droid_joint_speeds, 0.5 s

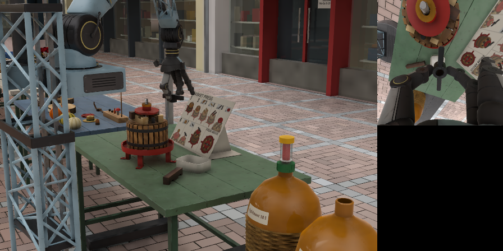R joints -21 42 9 106 -11 33 20, 635 295 322, 0 0 -100, 96 29 0, 27, tips 0 -27 176, 30 103 173, 0 23 178, -30 108 170. Torso joints 702. Camera -624 -1579 707, 57 79 -23, 81 -58 -1

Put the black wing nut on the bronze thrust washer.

[-0.28, -0.05, 0.09, 0.00, -0.09, 0.07, 0.00, 0.92, 0.000, 0.000, 0.000, 0.000, 0.000, 0.000, 0.000, 0.000, 0.000, 0.000, 0.000, 0.000, 0.000]
